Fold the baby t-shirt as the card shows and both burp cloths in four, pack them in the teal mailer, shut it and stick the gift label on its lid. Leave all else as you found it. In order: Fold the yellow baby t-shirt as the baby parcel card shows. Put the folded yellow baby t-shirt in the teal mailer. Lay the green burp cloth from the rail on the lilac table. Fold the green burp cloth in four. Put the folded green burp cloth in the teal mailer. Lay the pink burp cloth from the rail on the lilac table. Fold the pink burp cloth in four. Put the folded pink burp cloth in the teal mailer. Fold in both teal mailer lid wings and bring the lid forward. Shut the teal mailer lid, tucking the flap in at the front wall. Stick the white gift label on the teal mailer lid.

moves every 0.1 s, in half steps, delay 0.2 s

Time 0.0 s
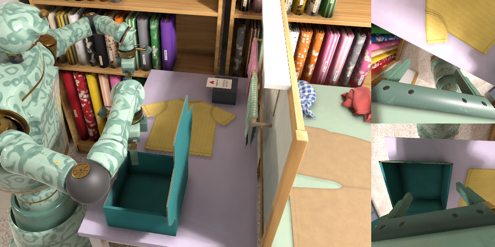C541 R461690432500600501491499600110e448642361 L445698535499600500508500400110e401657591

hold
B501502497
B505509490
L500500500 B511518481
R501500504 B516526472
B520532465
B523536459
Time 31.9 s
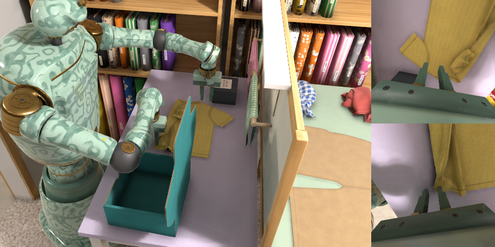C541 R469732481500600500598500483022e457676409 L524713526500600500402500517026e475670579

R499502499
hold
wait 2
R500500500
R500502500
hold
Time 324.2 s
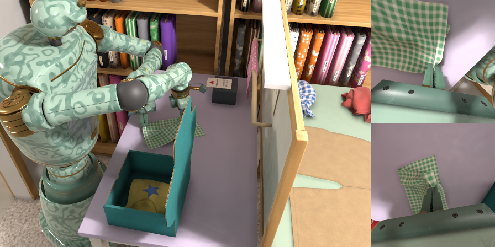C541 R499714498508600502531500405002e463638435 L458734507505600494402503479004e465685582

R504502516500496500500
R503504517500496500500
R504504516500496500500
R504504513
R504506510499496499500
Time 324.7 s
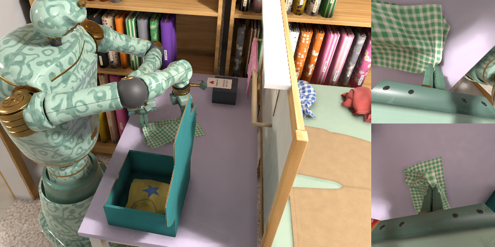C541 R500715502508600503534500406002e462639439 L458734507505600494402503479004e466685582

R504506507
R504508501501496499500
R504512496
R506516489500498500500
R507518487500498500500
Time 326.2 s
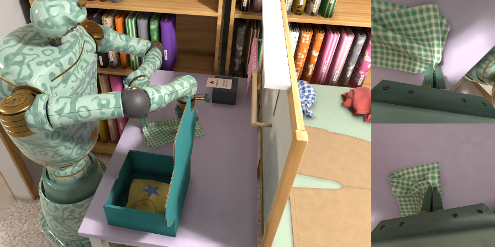C541 R505729497507600503539500408002e463649439 L458734507505600494402503479004e465685582

R500514494499500501500
R500510497
R500506500
hold
hold
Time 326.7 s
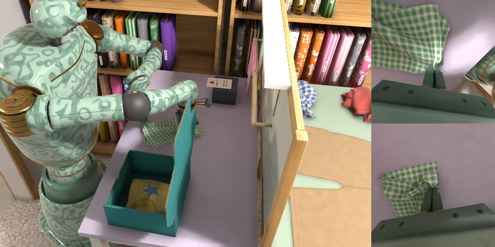C541 R505733497506600502539500408002e463652440 L458734507505600494402503479004e465685582

hold
hold
hold
R500500497
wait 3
R500498497500500500510
R501496496500500500518
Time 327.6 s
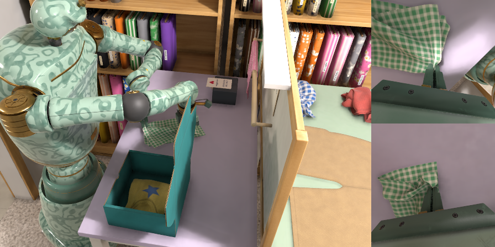C541 R505733496506600502539500408002e463652439 L458734507505600494402503479004e465685582

R501496493
R500494492500500500510
R500492489
R500490489503502500500
R497484489501506499500
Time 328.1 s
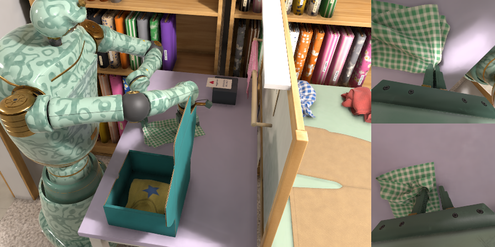C541 R505732495506600502539500408030e463651437 L458734507505600494402503479004e465685582

R492476489501510499504
R489466489500516500500
R486460489500518500500
R484464490500520497500
R482474490500520497503
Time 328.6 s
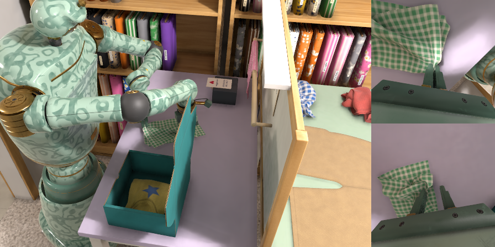C541 R504727492507600503531500405034e464645432 L458734507505600494402503479004e465685582

R480488491500524500500
R477496491501530501500
R475500491501532501500
R472498491500534503500
R470498493501536504500
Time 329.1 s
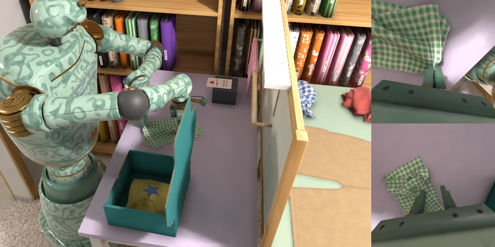C541 R499722489509600501509501400037e464641428 L458734507504600494402503479004e465685582

R466500494501536504503
R465500493500538503500
R465500493500538503500
R465498496501538501500
R463500494501538501500
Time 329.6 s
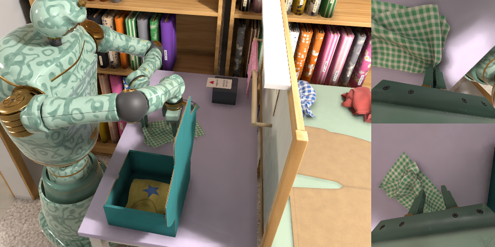C541 R491722487506600499476501403040e463640424 L458734507505600494402503479004e465685582

R463500494500540503500
R463500494501540504500
R465498496501538504500
R467498496501536501503
R470500496501534501500
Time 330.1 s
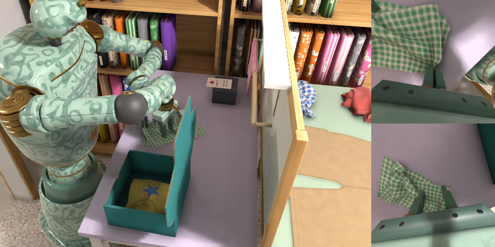C541 R482722486503600499444501417040e463640421 L458734507505600494402503479004e465685582

R470500496500532503500
R470502496501530501500
R472504497503528500500
R472508497503526500500
R472512497501526499500
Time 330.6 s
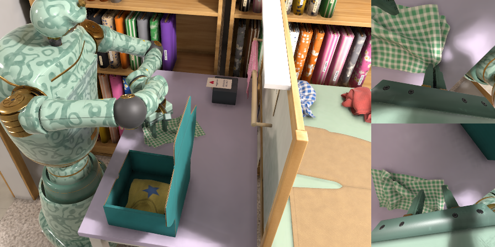C541 R474723485502600499423501437043e463641418 L458734507505600494402503479004e465685582

R472516497501526499500
R472518497501524499500
R475518497503524500500
R476516499503524500500
R479516499501522499500
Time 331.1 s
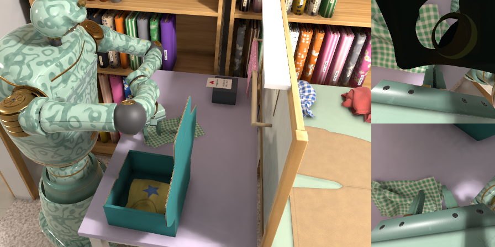C541 R467726484503600500410503456043e463645416 L458734507505600494402503479004e465685582

R483514497500520500500
R487510499500516500500
R490506499501514499500
R494502500501508499500
hold
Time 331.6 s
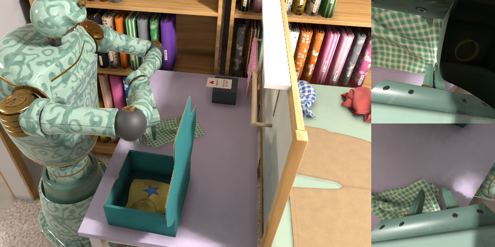C541 R463730484503600501404503473043e463649415 L458734507505600494402503479004e465685582

R500500500
hold
hold
R503500500
R503502500500500500505
R504504501500498500500e500496503
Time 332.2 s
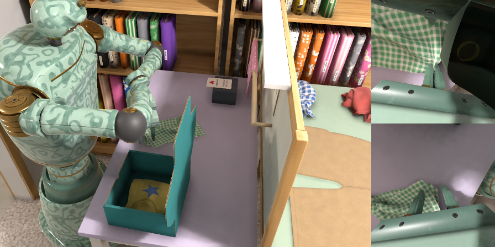C541 R463730484504600502403504476043e463649415 L458734507505600494402503479004e465685582

R506506500500498500504
R506506500
R506506500501500499503
R506504500500498497500
R504504501
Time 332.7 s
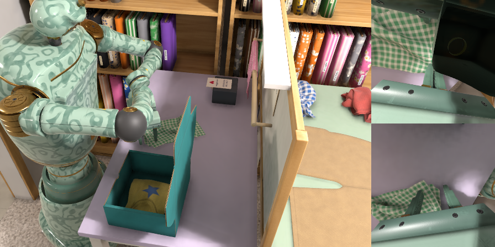C541 R464732484504600502403504475053e463649416 L458734507505600494402503479004e465685582

R501502501
hold
hold
R500500500
R500502500
R500504500
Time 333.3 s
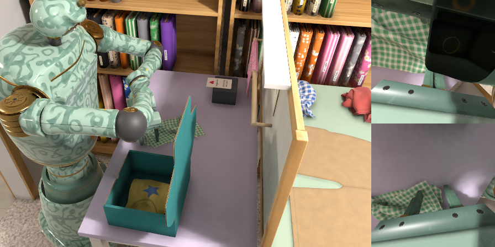C541 R465733484505600502404505474053e463650416 L458734507505600494402503479004e465685582

R499504499
R497504500
R499504501
R500506500
R500506500
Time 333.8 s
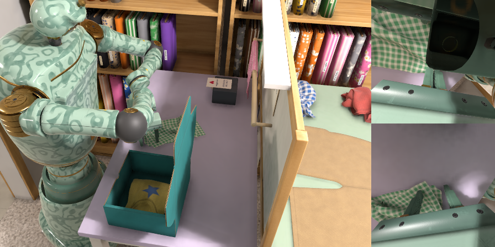C541 R465734484505600502404505474053e463651416 L458734507505600494402503479004e465685582

R500504500500500500494
R501500501
R503498500500500500494
R503498500
R503500500500500500493
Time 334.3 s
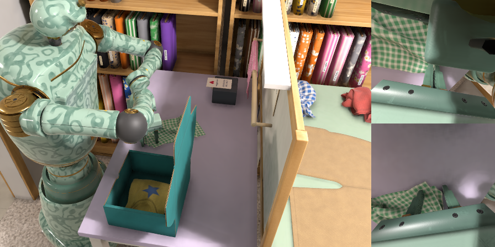C541 R465735484504600502404505474041e463651417 L458734507505600494402503479004e465685582

R504502501
R504504501500500500494
R501504501
R501504501500500500494
R503504500
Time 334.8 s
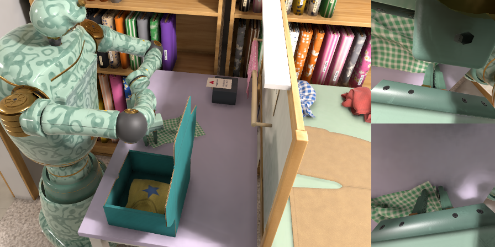C541 R466735484505600502404505474028e463651417 L458734507505600494402503479004e465685582

R503504500500500500493
hold
R503504500500500500493
R503504500
R503506500500500500494
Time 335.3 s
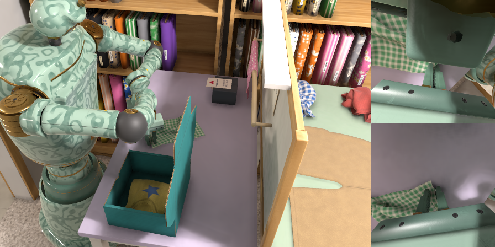C541 R467735485505600502404505474011e463651417 L458734507505600494402503479004e465685582

R503504500500500500495
hold
hold
hold
hold
hold
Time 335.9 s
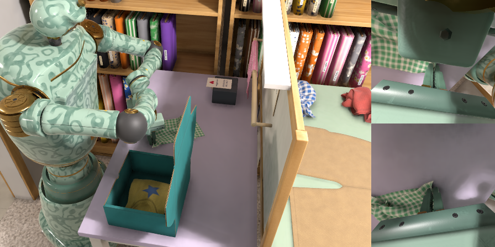C541 R468735485505600502404505474004e463652417 L458734507505600494402503479004e465685582

hold
R501502499
R501500499 L501498501
R503498500 L501496501
R501494501 L501494501
R501492501 L501494501
R503490500500500500500 L504492501
R506486500 L507488501501498499500
R508482503503500500500 L511484503501496499500
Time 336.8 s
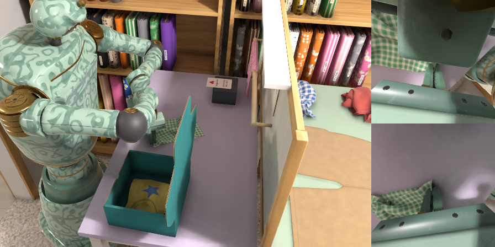C541 R468734485505600502404505474004e463651417 L459733507505600494402503479004e466684582

R511480503503498500500 L513480504501496499500
R514476503503498500500 L518476504500496497500
R517472503503498500500 L520474506500496497500
R520470503 L523470506501496499500
R520468503503498500500 L523468506501496499500
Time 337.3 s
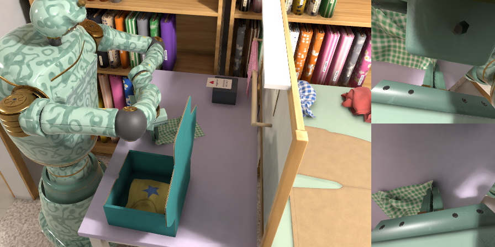C541 R472728486505600504404506473004e463648415 L463727508507600494403505476004e468679583

R518466501503498500500 L524466504501496499500
R518464501506498500500 L523466503501494499500
R518464501 L521464501501494499500
R517464500503498500500 L520464500500496497500
R513460499503500497500 L518460499500500497500
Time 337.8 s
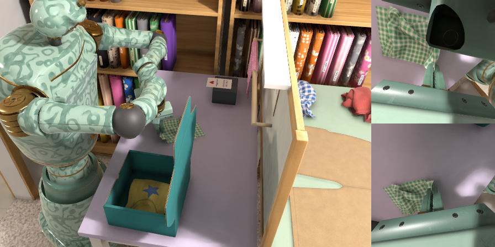C541 R477719486504600508404506471004e463643413 L469719509508600496404507472004e471672583

R513454496503504494500 L518454496501502496500
R514448494501506493500 L518446493501504493500e517466489
R516440493501506493500 L520440492501506493500
R514434492501506493500 L518436493501506493500
R513430490501506493500 L520430492503506492500
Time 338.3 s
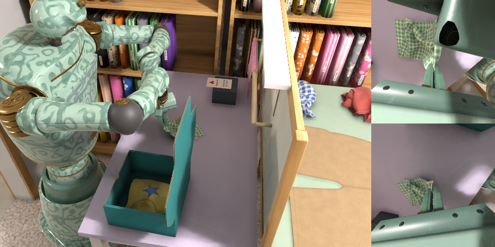C541 R481707485509599509404511474004e461636411 L474706508513599496404511474004e475663581

R513428487501506493500 L518428490503506492500
R514426489501506493500 L518428490501506493500
R514428489501506493500 L518428490501506493500
R513430490501506493500 L518430490501506493500e506452486
R511436489501506493500 L514434489501506493500e504458484
